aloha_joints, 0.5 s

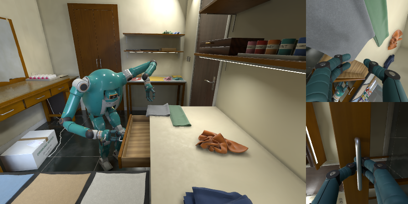R joints 23 35 -8 102 -68 28 -82, 535 -158 725, 68 73 -8, -5 -6 -100, 0, tips 0 0 143, 12 1 145, -12 3 144. L joints 166 100 -141 144 57 -46 -97, 475 223 916, 62 -22 -75, 77 0 64, 30, tips 0 24 146, 12 -23 147, -12 -23 146. Torso joints 363. Base. Camera 1329 -631 1347, -66 67 -36, 71 71 1
[2.906, 1.744, -2.467, 2.516, 0.992, -0.811, -1.687, 0.24, 0.000, 0.024, 0.146, 0.012, -0.023, 0.147, -0.012, -0.023, 0.146, 0.402, 0.606, -0.135, 1.775, -1.185, 0.481, -1.435, 0.00, 0.000, 0.000, 0.143, 0.012, 0.001, 0.145, -0.012, 0.003, 0.144, 0.363, 0.000, 0.000, 0.000]

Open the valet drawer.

[2.906, 1.744, -2.466, 2.517, 0.992, -0.812, -1.686, 0.24, 0.000, 0.025, 0.146, 0.012, -0.023, 0.147, -0.012, -0.023, 0.147, 0.368, 0.609, -0.109, 1.793, -1.166, 0.501, -1.454, 0.00, 0.000, 0.022, 0.127, 0.012, -0.018, 0.133, -0.012, -0.014, 0.134, 0.363, 0.000, 0.000, 0.000]
